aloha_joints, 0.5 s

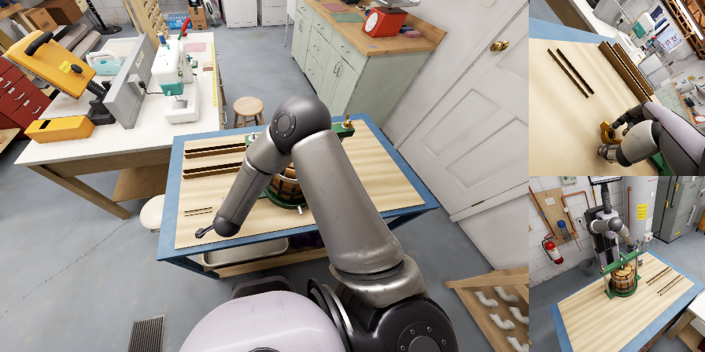R joints 116 -7 40 120 -130 -59 144, 391 63 884, 3 0 -100, 100 1 3, 18, tips 13 18 105, 13 62 105, 5 37 62, -8 34 55. Torso joints 827. Base. Head -10 56. Camera 121 -13 1488, 55 -10 -83, -17 -98 0
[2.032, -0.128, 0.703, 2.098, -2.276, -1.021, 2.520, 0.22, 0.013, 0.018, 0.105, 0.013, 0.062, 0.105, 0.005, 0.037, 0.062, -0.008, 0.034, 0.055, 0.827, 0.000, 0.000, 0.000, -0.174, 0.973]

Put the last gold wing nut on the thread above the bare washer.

[2.033, -0.128, 0.703, 2.098, -2.275, -1.021, 2.520, 0.05, 0.013, 0.029, 0.105, 0.013, 0.053, 0.105, 0.005, 0.037, 0.062, -0.008, 0.034, 0.055, 0.827, 0.000, 0.000, 0.000, -0.175, 0.973]
